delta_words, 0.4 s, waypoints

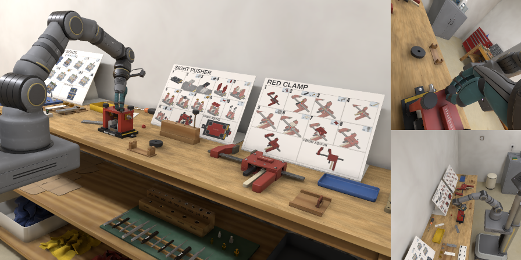R -268 305 1267, 0 100 0, -4 0 -100, 16, tips 13 25 104, 19 55 105, 4 52 105. Base. Camera 422, 2 28 96, 100 -7 0

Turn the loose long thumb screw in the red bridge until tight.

R right 3 up 6 ccw 12 open 2t500499500i500501500m500501500 B500500500
